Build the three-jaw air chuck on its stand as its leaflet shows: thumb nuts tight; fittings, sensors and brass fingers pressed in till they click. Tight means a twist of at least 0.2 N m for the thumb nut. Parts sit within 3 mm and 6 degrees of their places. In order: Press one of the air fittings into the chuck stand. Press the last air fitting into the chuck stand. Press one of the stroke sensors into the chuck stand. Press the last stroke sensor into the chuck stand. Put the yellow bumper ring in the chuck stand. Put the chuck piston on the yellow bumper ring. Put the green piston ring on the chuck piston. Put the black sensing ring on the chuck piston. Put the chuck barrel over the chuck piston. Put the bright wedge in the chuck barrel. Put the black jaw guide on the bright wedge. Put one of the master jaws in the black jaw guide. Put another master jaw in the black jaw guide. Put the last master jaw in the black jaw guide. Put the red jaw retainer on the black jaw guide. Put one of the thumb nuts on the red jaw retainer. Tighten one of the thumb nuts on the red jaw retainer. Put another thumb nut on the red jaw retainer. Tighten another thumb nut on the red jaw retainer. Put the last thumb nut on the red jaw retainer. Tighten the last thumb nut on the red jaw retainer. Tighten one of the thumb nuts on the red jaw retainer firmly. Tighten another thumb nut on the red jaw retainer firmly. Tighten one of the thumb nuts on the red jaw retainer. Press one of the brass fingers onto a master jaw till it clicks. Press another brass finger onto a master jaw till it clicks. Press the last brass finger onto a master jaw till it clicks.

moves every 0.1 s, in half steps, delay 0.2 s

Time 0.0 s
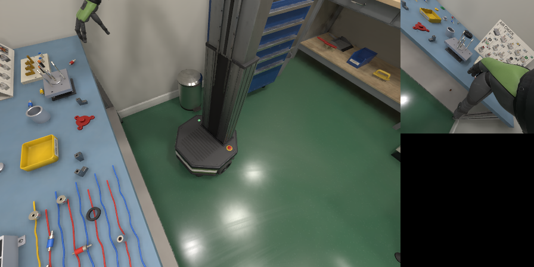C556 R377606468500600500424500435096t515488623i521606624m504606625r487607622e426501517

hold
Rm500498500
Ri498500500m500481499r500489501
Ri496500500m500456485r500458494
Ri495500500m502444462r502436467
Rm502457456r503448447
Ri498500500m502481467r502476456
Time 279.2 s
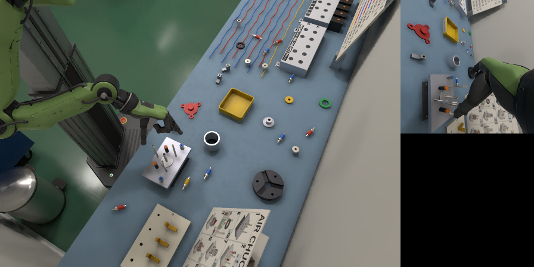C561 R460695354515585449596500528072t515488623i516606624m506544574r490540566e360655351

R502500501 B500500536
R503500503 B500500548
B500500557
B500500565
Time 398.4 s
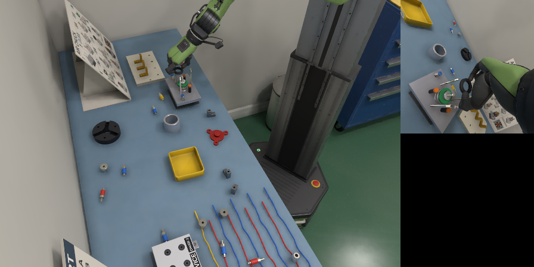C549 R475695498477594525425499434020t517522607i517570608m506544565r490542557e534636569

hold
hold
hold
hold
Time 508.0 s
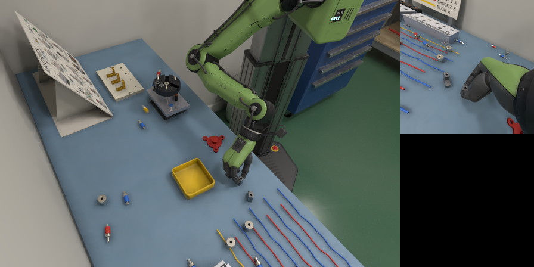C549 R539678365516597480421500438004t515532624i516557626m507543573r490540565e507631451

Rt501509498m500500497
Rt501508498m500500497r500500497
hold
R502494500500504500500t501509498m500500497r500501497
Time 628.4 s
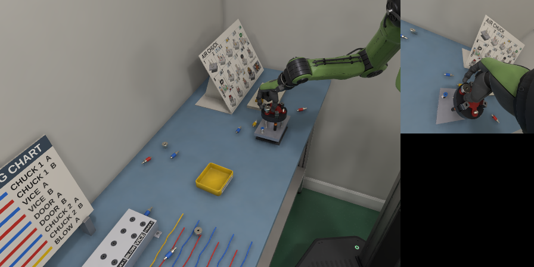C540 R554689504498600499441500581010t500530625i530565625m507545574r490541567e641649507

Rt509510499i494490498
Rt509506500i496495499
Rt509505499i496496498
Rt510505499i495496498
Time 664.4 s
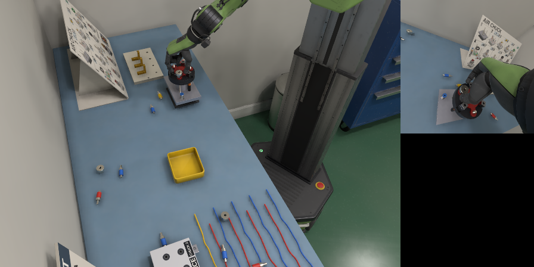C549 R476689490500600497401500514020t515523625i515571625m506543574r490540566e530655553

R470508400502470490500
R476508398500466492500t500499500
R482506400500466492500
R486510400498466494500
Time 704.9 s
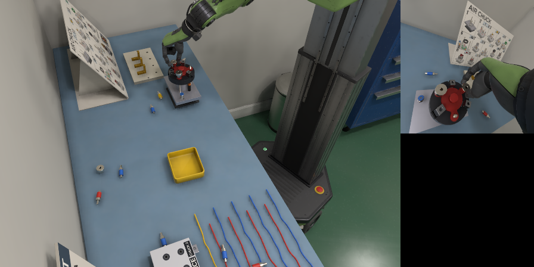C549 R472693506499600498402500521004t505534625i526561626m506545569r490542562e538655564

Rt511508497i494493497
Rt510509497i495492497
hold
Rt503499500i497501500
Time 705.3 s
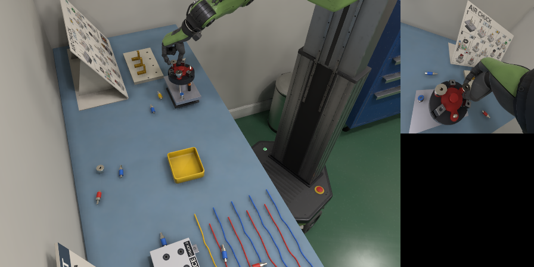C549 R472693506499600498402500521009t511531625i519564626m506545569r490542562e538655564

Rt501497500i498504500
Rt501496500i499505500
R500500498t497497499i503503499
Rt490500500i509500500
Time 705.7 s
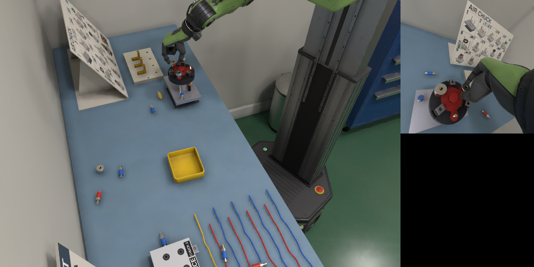C549 R472693506499600498402500521013t515528625i515567626m506545569r490542562e538655564

Rt485505500i514495500
Rt485508500i513492500
Rt492509499i507492499
Rt497511498i500491499
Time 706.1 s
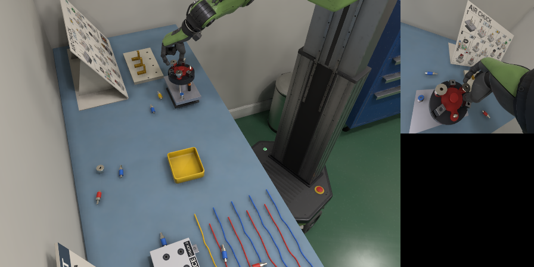C549 R472693506499600498402500521012t505528626i529565625m506545569r490542562e538655563

Rt503512498i495490498
R500500504t508510499i494490498
Rt508505500i495494498
R500500498t508505499i495494498
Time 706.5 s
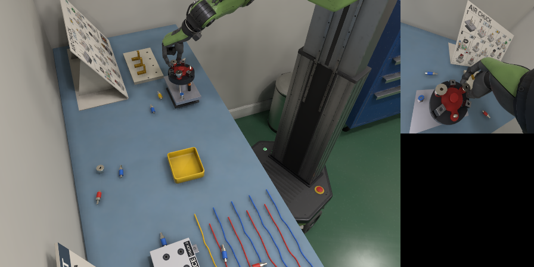C549 R472693506499600498402500521000t502536625i529558625m506545569r490542562e538655563

R500500500t509505499i494494498
Rt510505498i494494497
Rt511506498i494494497
R502500500500500500500t511508497i494493497
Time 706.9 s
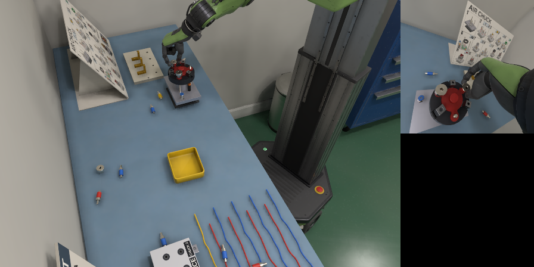C549 R472693506499600498402500521005t505533625i525561626m506545569r490542562e538655563

Rt510509497i494492497
Rt509510497i495491497
Ri497491497
Rt503498500i498503500
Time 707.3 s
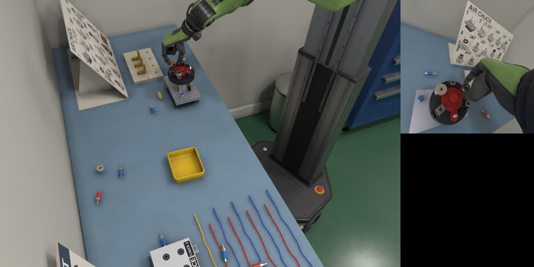C549 R472693506499600498402500521009t513530625i517564626m506545569r490542562e538655564

Rt501496500i499505500
Rt499496500i501505500
Rt493498500i507502500
Rt486503500i512497500
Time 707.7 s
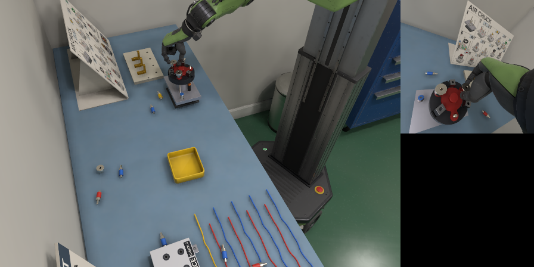C549 R472693506499600498402500521015t516527625i515568625m506545569r490542562e538655564

Rt484507500i514493500
Rt489509499i510492499
Rt495510498i503492499
R500502504t500512497i496490498
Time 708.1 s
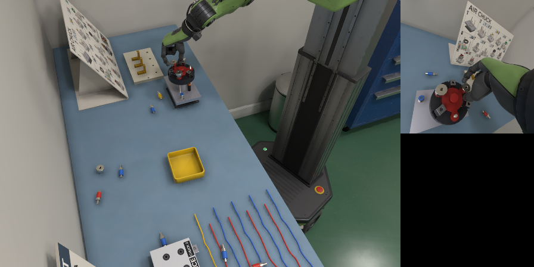C549 R472693506499600498402500521011t505528626i529564626m506545569r490542562e538655563

Rt507511499i494490498
Rt508506500i495493498
Rt508505500i495494498
Rt509505499i495494498
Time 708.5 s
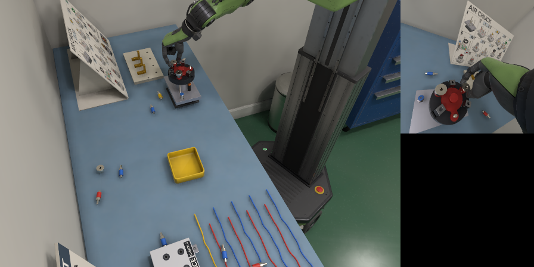C549 R472693506499600498402500521000t502536625i529558625m506545569r490542562e538655563

Rt510505498i494494497
Rt511505498i494494497
Rt511506498i493494497
Rt511508497i494493497
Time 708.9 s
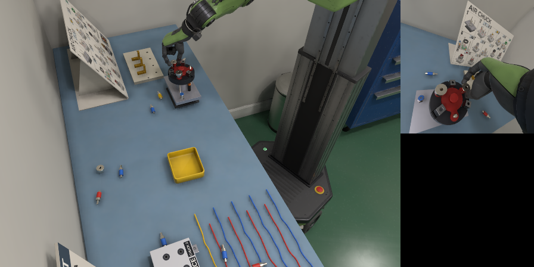C549 R472693506499600498402500521005t505533625i525561626m506545569r490542562e538655563

Rt510509497i495492497
hold
Rt503499500i497501500
Rt502496500i498504500
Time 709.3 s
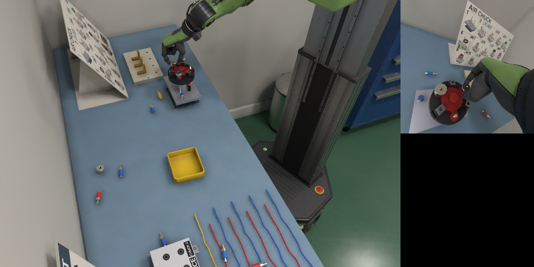C549 R472693506499600498402500521010t514530625i517564625m506545569r490542562e538655564

Rt501496500i499505500
Rt496497500i504503500
Rt488501500i510499500
Rt484506500i514495500
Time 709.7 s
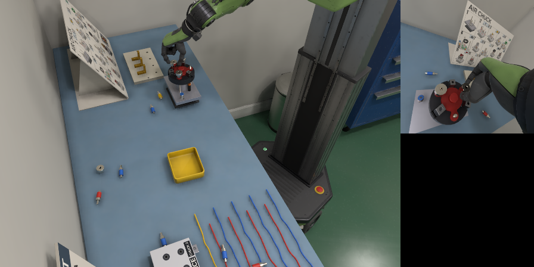C549 R472693506499600498402500521015t516526625i515568625m506545569r490542562e538655564

Rt486509500i513492500
Rt493509499i506492499
Rt498512498i499491499
Rt504512498i494490498
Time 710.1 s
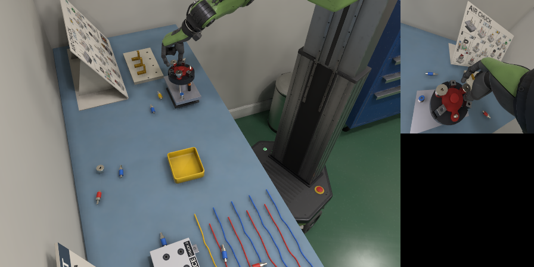C549 R472693505499600498402500522007t503531626i531561625m506545569r490542562e538655563

Rt509507499
Ri495494498
Rt508505499
Rt509505499i494494497
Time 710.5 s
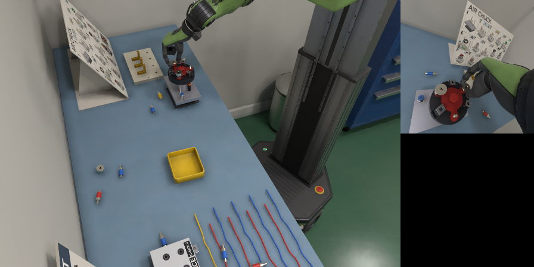C549 R472693506499600498402500521001t503536624i528559626m506545569r490542562e538655563

Rt510505498i494494497
Rt511506498i493494497
Rt511507497i493493497
Rt510509497i494492497
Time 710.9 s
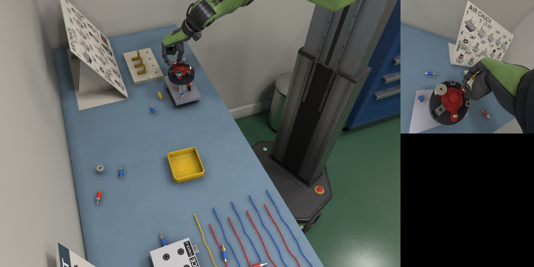C549 R472693506499600498402500521006t506532625i524562626m506545569r490542562e538655564

Rt509510497i496491497
Rt504500500i497501500
Rt502498500i498503500
Rt501496500i499505500
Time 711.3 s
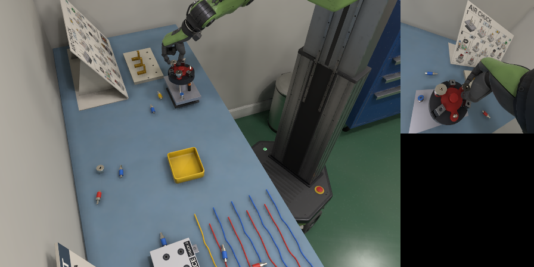C549 R472693506499600498402500521010t515530625i516564625m506545569r490542562e538655564

Rt498497500i502504500
Rt492499500i508501500
Rt485504500i513496500
Rt484508500i514492500
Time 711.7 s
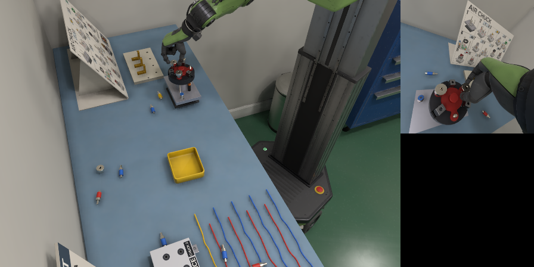C549 R472693506499600498402500521016t513526625i518569625m506545569r490542562e538655564

Rt491509499i509492499
Rt496511498i501492499
Rt501512498i495490498
Rt507510499i493490498
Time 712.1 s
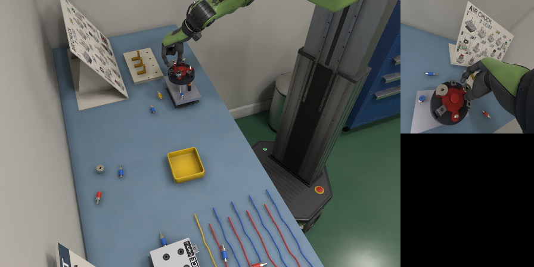C549 R472693506499600498402500522006t501532625i531561625m506545569r490542562e538655563

Rt508505500i495493499
Rt508505499i495494498
Rt509505499i495494497
Rt510505498i494494496
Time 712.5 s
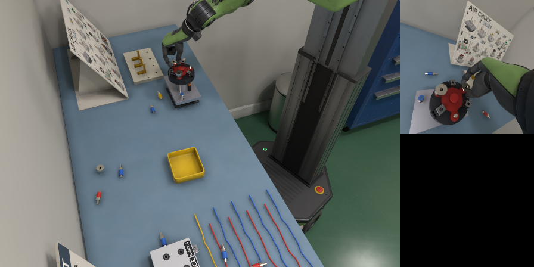C549 R472693506499600498402500521001t502536625i528559626m506545569r490542562e538655563

Rt511506498i494494497
Rt511507497i494493497
Rt510508497i494492497
Rt510509497i495492497
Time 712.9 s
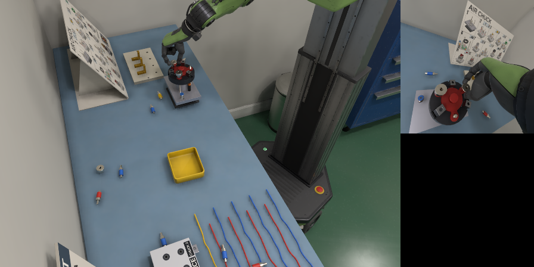C549 R472693506499600498402500521007t508532625i522562625m506545569r490542562e538655564

hold
Rt503499500i498502500
Rt501496500i498505500
Rt500496500i500505500
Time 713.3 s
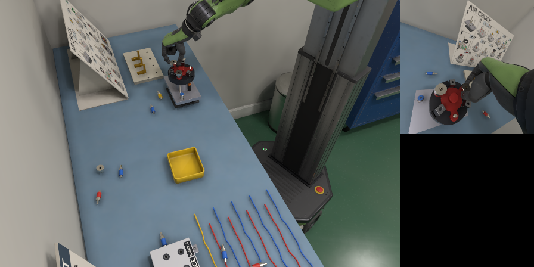C549 R472693506499600498402500521010t515529625i516565625m506545569r490542562e538655564

Rt494498500i505503500
Rt488502500i512498500
Rt484507500i515493500
Rt488509500i512491500
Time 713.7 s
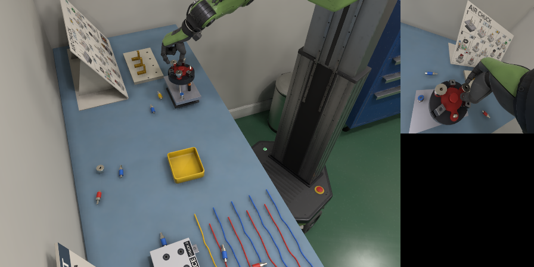C549 R472693506499600498402500521016t513526625i518569625m506545569r490542562e538655564

Rt494509499i504492499
Rt499512498i497491499
R500502504t506511498i494490498
Rt509506499i495493498
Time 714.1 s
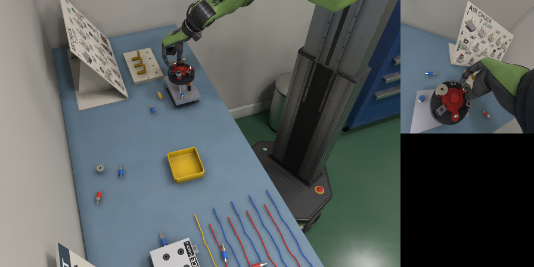C549 R472693506499600498402500522001t501535625i530559625m506545569r490542562e538655563

Ri495494498
Rt508505499i494494497
R500500500t509505498i494494497
Rt510506498i494494497
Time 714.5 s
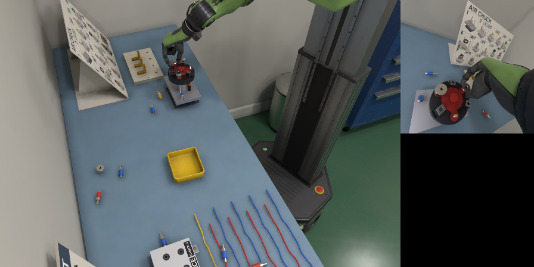C549 R472693506499600498402500521002t503535624i528559626m506545569r490542562e538655564

Rt511507497i494494497
Rt510508497i493493497
Rt510509497i494492497
Rt508510497
